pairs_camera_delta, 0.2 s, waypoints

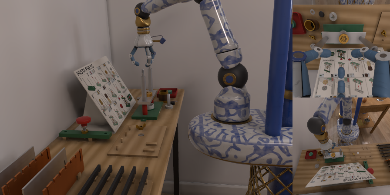R -7 -155 1363, 4 95 29, -65 25 -71, 52, tips 0 -34 135, 29 17 135, -30 17 135. Base. Camera 1273, -5 -96 -29

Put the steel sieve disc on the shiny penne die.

position x=-13 y=-20 z=+31 rotation rx=-0.2 ry=+0.0 rz=-0.2 grip=+1 thumb thumb_x=+0 thumb_y=-1 thumb_z=+1 index index_x=+0 index_y=+0 index_z=+0 middle middle_x=+0 middle_y=+0 middle_z=+1 | base forward=+0 left=+0 turn_left=+0.0
